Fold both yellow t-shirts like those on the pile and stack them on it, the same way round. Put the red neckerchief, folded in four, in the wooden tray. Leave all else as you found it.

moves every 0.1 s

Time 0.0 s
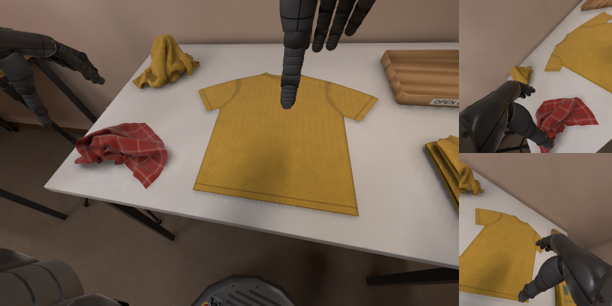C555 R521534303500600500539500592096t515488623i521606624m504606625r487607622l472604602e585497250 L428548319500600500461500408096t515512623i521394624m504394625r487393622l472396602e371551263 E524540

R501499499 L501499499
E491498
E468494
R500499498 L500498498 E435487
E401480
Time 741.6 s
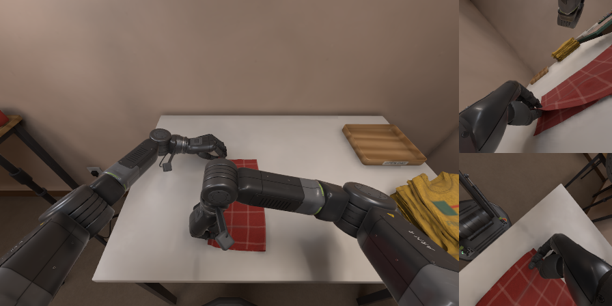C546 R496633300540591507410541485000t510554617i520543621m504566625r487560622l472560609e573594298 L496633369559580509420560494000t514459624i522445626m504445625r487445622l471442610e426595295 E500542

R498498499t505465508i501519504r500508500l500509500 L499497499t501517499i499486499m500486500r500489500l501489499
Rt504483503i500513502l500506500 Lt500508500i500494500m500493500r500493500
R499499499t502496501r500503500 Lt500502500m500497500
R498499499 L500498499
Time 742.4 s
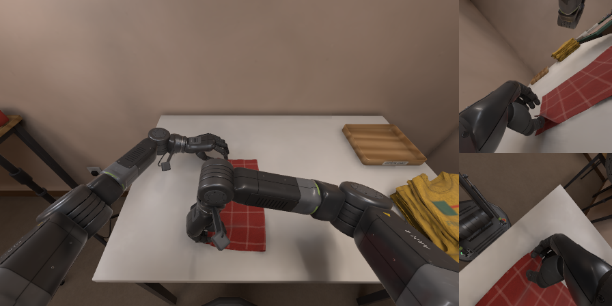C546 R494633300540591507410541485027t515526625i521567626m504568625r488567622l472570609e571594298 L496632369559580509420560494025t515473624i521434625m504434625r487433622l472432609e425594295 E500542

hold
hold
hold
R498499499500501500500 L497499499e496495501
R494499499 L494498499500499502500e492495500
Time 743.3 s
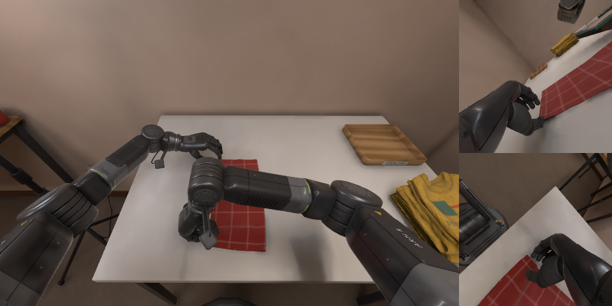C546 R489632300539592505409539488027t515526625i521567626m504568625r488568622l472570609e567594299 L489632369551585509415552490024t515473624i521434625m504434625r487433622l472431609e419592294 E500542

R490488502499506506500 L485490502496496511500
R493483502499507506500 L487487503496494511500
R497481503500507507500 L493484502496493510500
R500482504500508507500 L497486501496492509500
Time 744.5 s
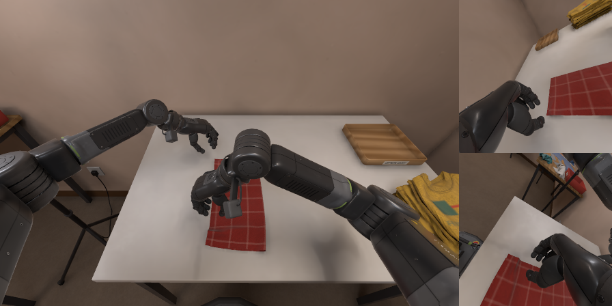C547 R494615309511599494403512521027t515526625i521567626m504568625r488568622l472570609e582595295 L485619371519598502414518452024t515473624i521434625m504434625r487433622l472431609e408571297 E500542

R516492507500506504500 L505493499497494504500
R512494505500504503500 L504495499498496503500
R507497502 L502497499
hold
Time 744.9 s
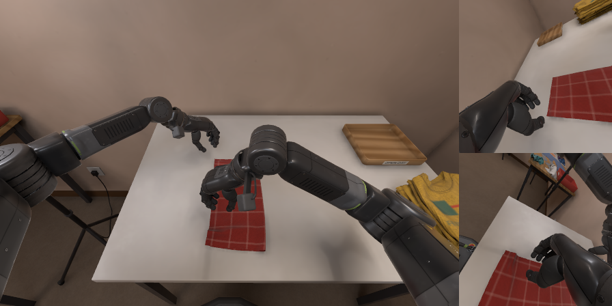C547 R498613311507599493404509525027t515526625i521567626m504568625r488568622l472570609e587595293 L486618371516599500416514448024t515473624i521434625m504434625r487433622l472431609e409568299 E500542

hold
hold
B497500500
B487499500
B473498499
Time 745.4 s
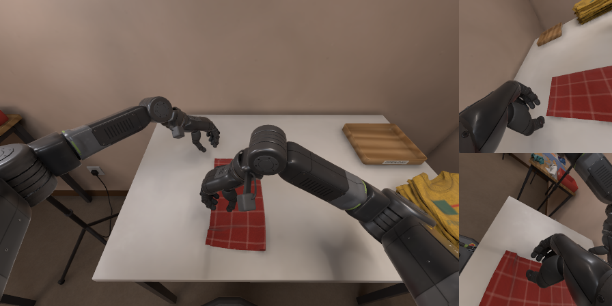C547 R498614310507599492404509525027t515526625i521567626m504568625r488568622l472570609e587594291 L486619370516599500416514448024t515473624i521434625m504434625r487433622l472431609e409568297 E500542

L501496495500500500500 B460497499
R501497495 L501495495 B448496499
B440495499
B435495498
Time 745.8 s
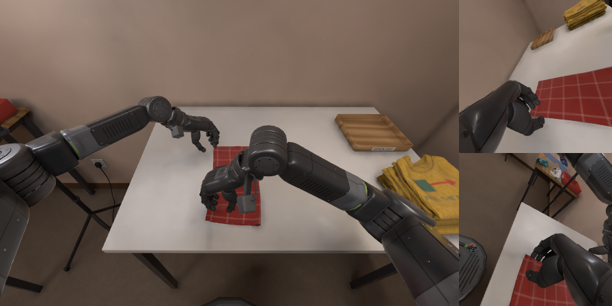C547 R498613310507599493404509525027t515526625i521567626m504568625r488568622l472570609e587595292 L486618370516599500416514448024t515473624i521434625m504434625r487433622l472431609e409568298 E500542

B435496498
B438496498
B445496499
B455497499
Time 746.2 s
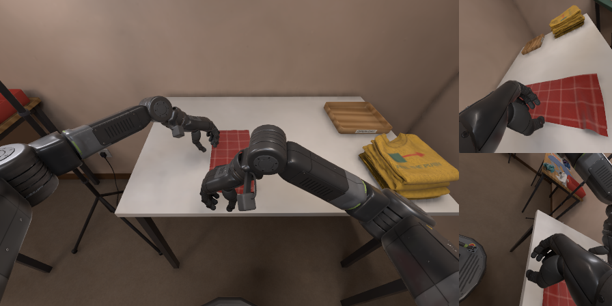C546 R498613311507599493404509525027t515526625i521567626m504568625r488568622l472570609e587595294 L486618371516599500416514448024t515473624i521434625m504434625r487433622l472431609e410568300 E500542

B467498499
B480499499
hold
hold
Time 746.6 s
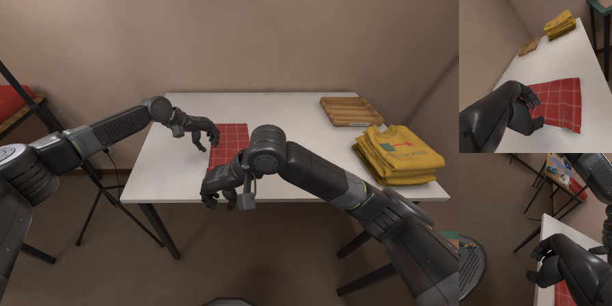C546 R498613311507600493404509525027t515526625i521567626m504568625r488568622l472570609e587595294 L486618372516599500416514448024t515473624i521434625m504434625r487433622l472431609e410568300 E500542

hold
hold
hold
hold
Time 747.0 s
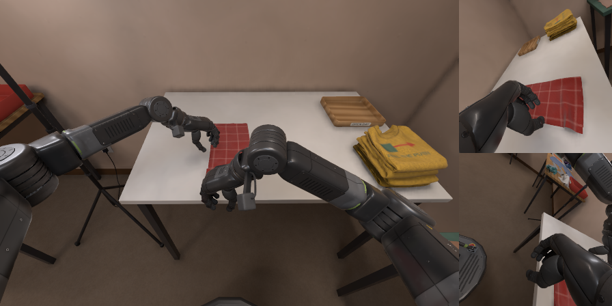C547 R498613311507599493404509525027t515526625i521567626m504568625r488568622l472570609e587595293 L486618371516599500416514448024t515473624i521434625m504434625r487433622l472431609e410568298 E500542

hold
hold
hold
hold
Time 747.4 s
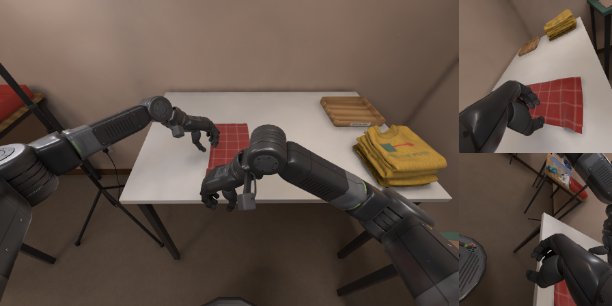C547 R498613311507599493404509525027t515526625i521567626m504568625r488568622l472570609e587595293 L486618371516599500416514448024t515473624i521434625m504434625r487433622l472431609e410568299 E500542

R504499501500502500500t500499500i500501500r500501500l500501500 L499498498500499500500t500503500i500497500m500497500r500497500l500497500
R508499503500504501500t500494500i500507500m500506500r500507500l500507500 L497498496499497500500t500508500i500492500m500491500r500492500l500491500
R513499506500507501500t500488500i500512500m500512500r500512500l500512500 L495499495499495500500t500513500i500486500m500486500r500489500l500486500
R516500508499508501500t500484500i500516500m500516500r500516500l500516500 L494499493498494500500t500517500i500483500m500483500r500484500l500483500
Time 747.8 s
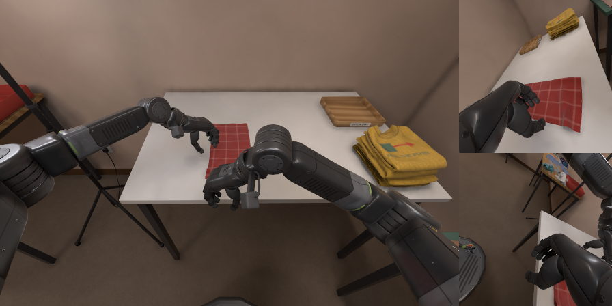C547 R500613312506600492405508529033t515523625i521571626m504571625r488571622l472574609e590595292 L485618370516599499417513445034t515478624i521429626m504428625r487428622l472426609e408568298 E500542

R519500511499510501500t500482500i500517500m500518500r500518500l501513500 L493499493498493501500t500518500i500482500m500482500r500482500l500483499
R521501513499512502500t500482500i500518500m500518500r500518500l501512498 L493499492498492501500t500519500i500482500m500482500r500482500l500485497
R521502513499513502500t500482499i500518500m500518500r500518500l501512496 L494499490498491501500t500517500i500486500m500482500r500484499l500487495
R521503513499514502500t500483498i500516498m500516500r500516499l500511495 L494500490497491501500t500516498i500486498m500485500r500487499l500489495
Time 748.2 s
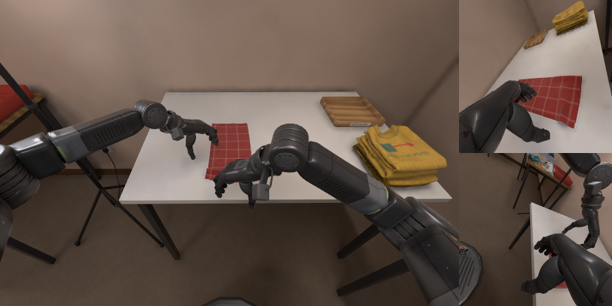C547 R509614317502599490411507545083t515499625i521596626m504596626r488596622l473594608e597595288 L481618367515599498425511435085t515503625i521403626m504403625r487404622l472403606e403565296 E500542

R519503513499513501500l500508496 L496500490497491501500r500491500
R517503514499513501500l499507496 L496500490497491501500t500505499r500493500
R515503514499513502500l499506497 L498499489498491500500
R514504513499513502500 L498500489498491500500e493492496
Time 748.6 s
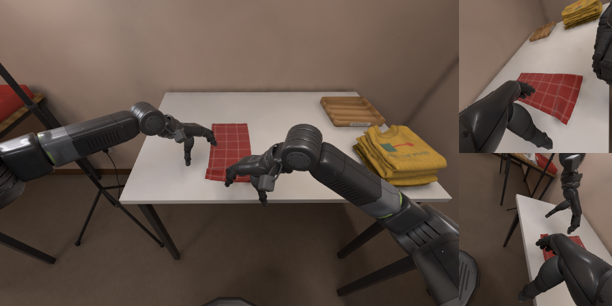C547 R515616323498599488421506561096t515488623i521606624m504606625r488606621l473601604e601596284 L480619363515599496433507426096t515513623i521395624m504394625r487393622l472397603e400563294 E500542

R512504513499513502500l499504498 L498501488497491501500
R509504513499513501500 L499500488497491501500
R507505513499513501500 L500501488497491501500
R505505514499513502500 L501502488498491500500
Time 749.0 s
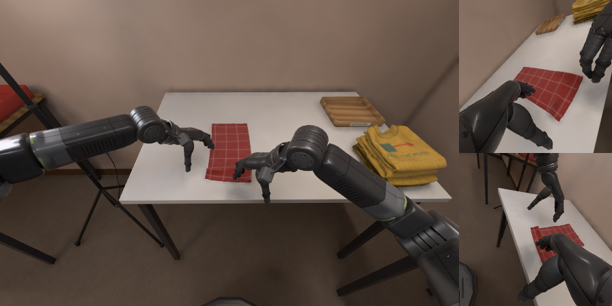C547 R519618329494599487433506574096t515487623i521606624m504606625r488606621l472604602e603597282 L479619359515599495444504418096t515512623i521395624m504394625r487393622l472397603e398561292 E500542

R504506515500513502500 L504502487498491500500
R503506516500513502500 L506504485498490500500
R503507516500513501500 L509505483498490500500
R502509516500513501500 L510508482497490500500
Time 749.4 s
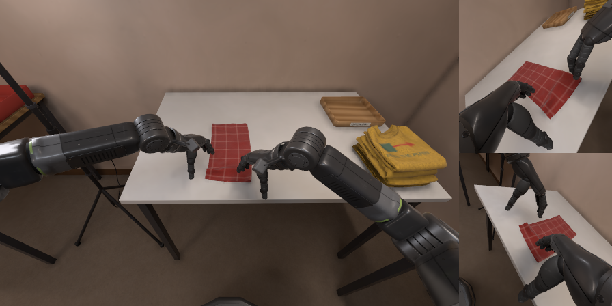C547 R520620335489599488446505584096t515487623i521606624m504606625r488606621l472604602e602599281 L481621354516599494454502411096t515512623i521395624m504394625r487393622l472397603e397562292 E500542

R502510516500513501500 L511509483497491500500
R502511515500513502500 L511510484498490500500
R502511512501513502500 L510511486498490500500
R502513509501513501500 L508512489498490500500e507507504
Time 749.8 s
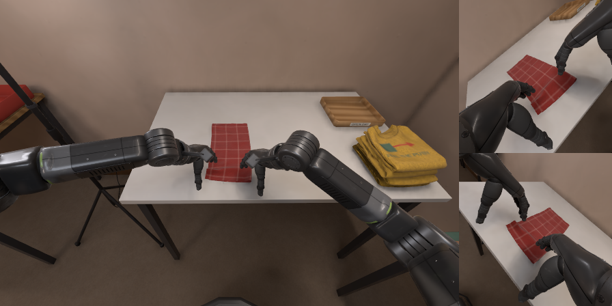C547 R521625341485598489462504592096t515487623i521606624m504606625r488606621l472604602e599602281 L485625347517598493467499406096t515512623i521395624m504394625r487393622l472397603e399565293 E500542

R501515505500510501500 L505514493498492500500
R500516502500507501500 L502515496499495500500
R500517500500504500500 L500517498499497500500
R500517499 L500517499
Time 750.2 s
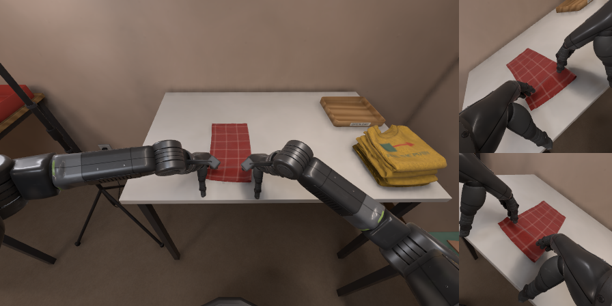C547 R521632344482598492475504597096t515487623i521606624m504606625r488606621l472604602e597605279 L487632345518598492477497403096t515512623i521395624m504394625r487393622l472397603e401569293 E500542

R500514499 L500515499
R500510499 L500511499
R500504500
hold
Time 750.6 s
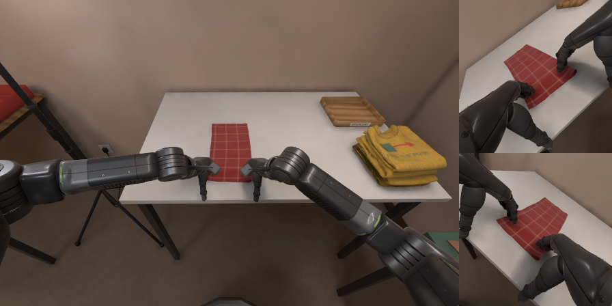C546 R521637344483598492475503597096t515487623i521606624m504606625r488606621l472604602e597607277 L487637345518598492477497403096t515512623i521395624m504394625r487393622l472397603e402572293 E500542

L500501499
Rm500501500
hold
hold
Rm499501500
hold
hold
hold
Lm500499501
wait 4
R501501497500500500500 L500501497500500500500
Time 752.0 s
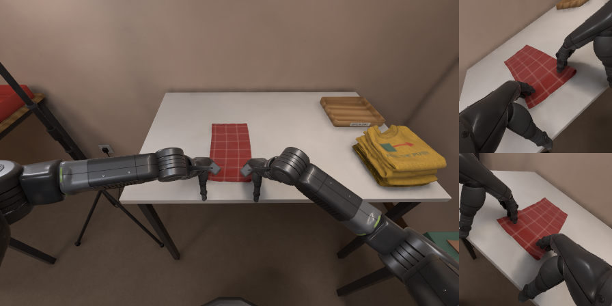C546 R521637344483598492475503597096t515487623i521606624m504607625r488606621l472604602e597607277 L487637346518598493477497403096t515512623i521395624m504393626r487393622l472397603e402572293 E500542

R501501495 L500501494m499500500
R501501492501500501500m500499500 L500501491501500500500m499501500
R500501489502500501500 L500501489501500499500
R500502488504500501500m500497501 L500502488503500499500m500503500
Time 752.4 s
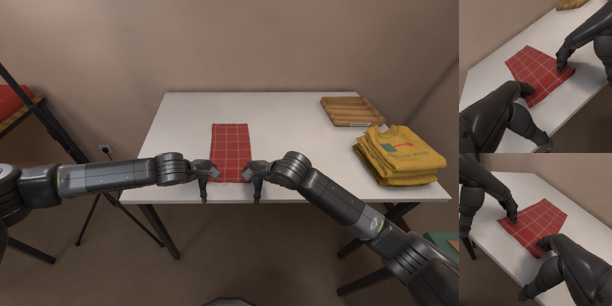C547 R521637342482598494475501597096t515487623i521606624m504608625r488607621l472604602e599608275 L487637343518598495477499403096t515512623i521395624m504392625r487393622l472397603e400573292 E500542

R500503489506500501500m500497501 L499503488505500499500
R501504491507500502500 L500504489507500499500m500503500
R500505491508500503500m500497501 L500505490509500498500e493510491
R500505492509500503500 L500506491509500497500
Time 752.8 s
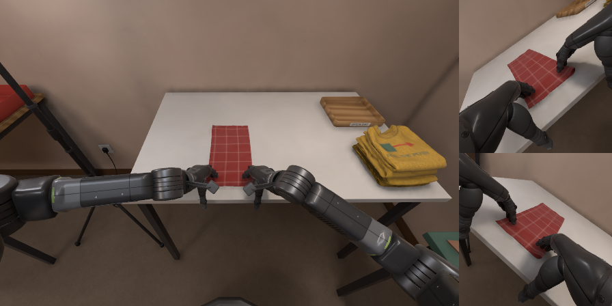C546 R521639339479598504475490596096t515487623i521606624m504607625r488607621l472604602e602610269 L487639339520598505477509403096t515512623i521395624m504394625r487393622l472397603e398577289 E500542

R500506492509500502500 L500506491509500497500
R500506492509500502500 L500506491509500498500m500502501
R501506492509500503500 L499505492509500498500
R501506492509500503500e506505481 L499505492509500498500
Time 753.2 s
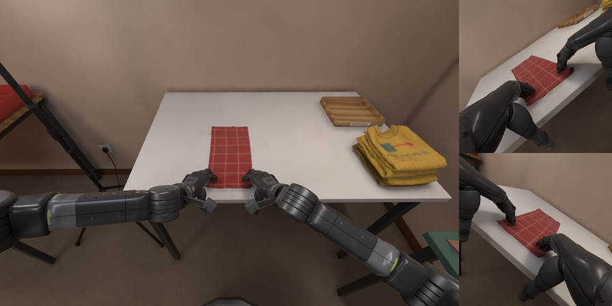C546 R521640337477596516475479594096t515487623i521606624m504607625r488607621l472604602e604614261 L487640337523596516477521405096t515512623i521395624m504393625r487393622l472397603e395583284 E500542

R500505492509500503500m499497500 L500506492509500498500
R500505493509500502500m499496500 L501506492510500498500
R500505493509500502500 L500506492510500497500
R500505494509500503500 L500505492509500497500m501503501
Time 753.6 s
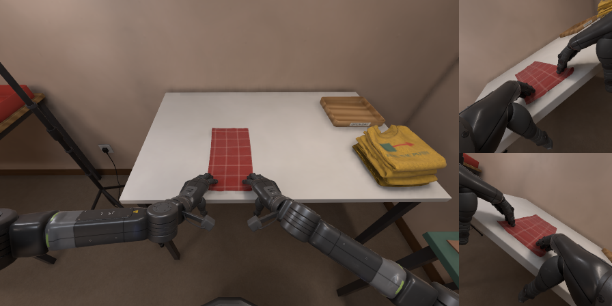C546 R521643334473592529476464590096t515487623i521606624m503606625r488607621l472604602e605616253 L487643334527592530478536409096t515512623i521395624m504393625r487393622l472397603e394589279 E500542

R500505493510500503500 L500505493509500498500
R500506494510500503500m501498501 L500505493509500498500
R500506494509500502500m501499501 L500506493510500498500
R500505495509501502500 L500506493509500498500
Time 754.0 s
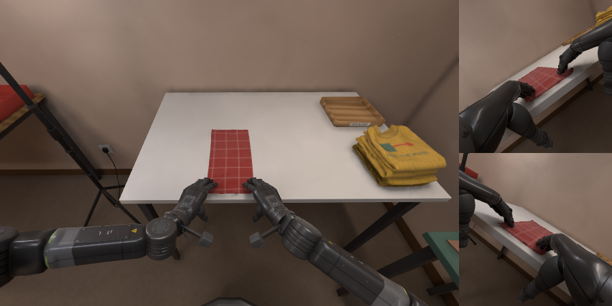C546 R521645332469586541478451585096t515487623i521606624m504606625r488607621l472604602e604620244 L487645332529586542480548415096t515512623i521395624m505394626r487393622l472397603e393595273 E500542

R500505494509500502500 L501506494509500497500m499503500e501511490
R500505495510500503500m500499500 L501505495509500497500m499503500
R499505496510500503500e488510474 L501505495510500498500
R499505496509500503500 L500506495510500498500
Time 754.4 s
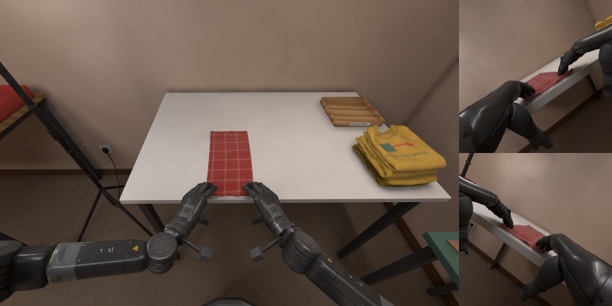C546 R521647331467578553480440577096t515487623i521606624m504606626r488607621l472604602e600624233 L488646330532579553481560422096t515512623i521395624m504394625r487393622l472397603e394600269 E500542

R499505496509500503500 L500506495509500498500
R500504496510500503500 L500505496509500498500
R499504496510500502500 L501505497509500498500m500502500
R499503497510500502500m500501500 L500505497509500497500
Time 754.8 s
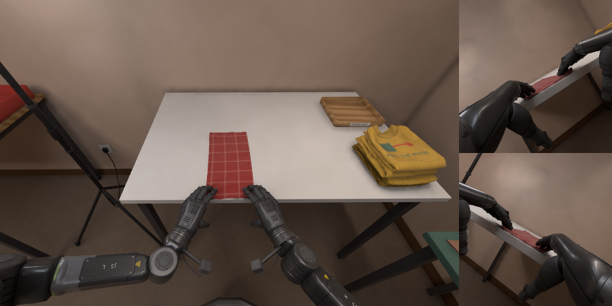C546 R520648329464569562482429568096t515487623i521606624m504605626r488607621l472604602e590628221 L488648329534570563483570431096t515512623i521395624m504394625r487393622l472397603e395604265 E500542

R499505497509500502500 L501505497509500497500
R500505497509500503500 L501505497510500498500
R500506496509501503500 L501505497510500498500m500502501
R500506496509501502500 L500505497509500498500
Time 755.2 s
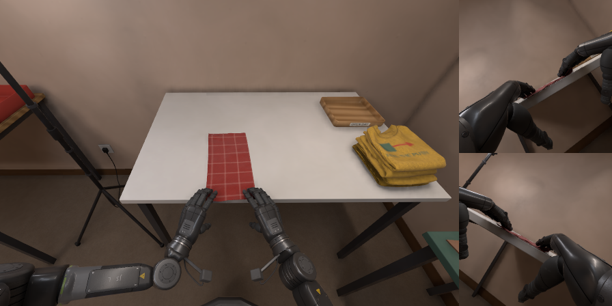C546 R520650328461559571485420558096t515487623i521606624m504606626r488607621l472604602e567632208 L488650328536559572486580441096t515512623i521395624m504394625r487393622l472397603e398608263 E500542

R500506496509500502500 L501504497509500497500
R500504498508500502500 L501504497508500498500
R500503498507500502500 L502504498507500498500
R500502499506500502500 L502503499505500499500
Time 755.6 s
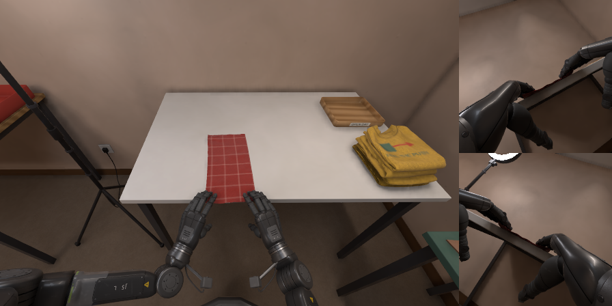C546 R520651327460550577487414549096t515487623i521606624m504607625r488607621l472604602e552631205 L488651327538549578488586451096t515512623i521395624m504394625r487393622l472397603e400611262 E500542

R500501500504500502500e494500501 L501502499504500499500
R500500500502500501500
L501500500m501502500
hold
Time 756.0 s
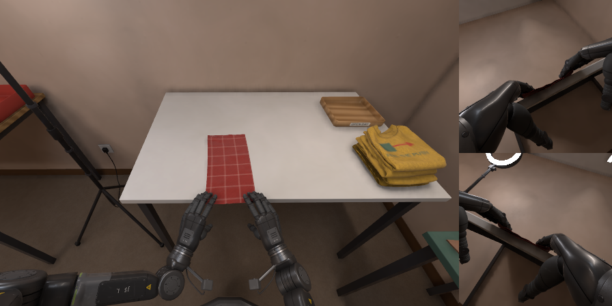C546 R520651327460546579488412545096t515487623i521606624m504607625r488607621l472604602e550631205 L489651326539546580489588454096t515512623i521395624m504394625r487393622l472397603e401612261 E500542

R501500501
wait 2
Lm500502500
R500500502 L500501502
R500501502
hold
